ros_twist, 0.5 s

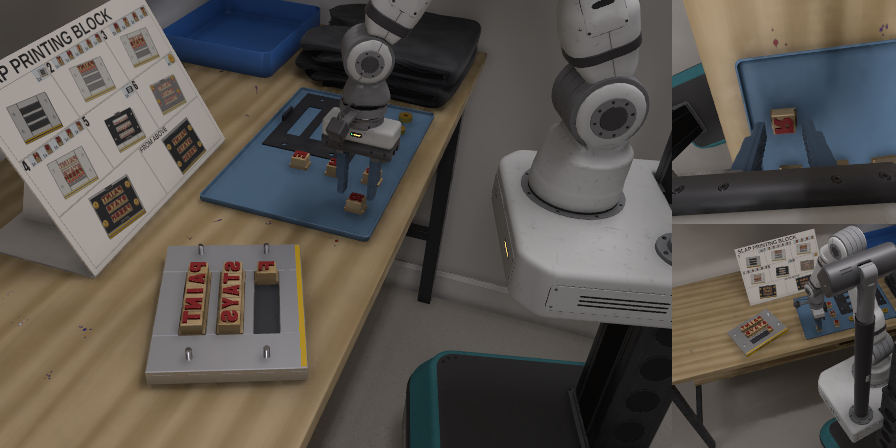R 409 50 46, 0 0 -100, 96 -29 0, 38. Camera 397 988 655, 4 -81 -59, -100 -8 5

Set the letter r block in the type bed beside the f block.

twist: {linear: {x: 0.001, y: 0.000, z: -0.036}, angular: {x: 0.00, y: 0.00, z: 0.00}}
gripper: {position: 0.031}
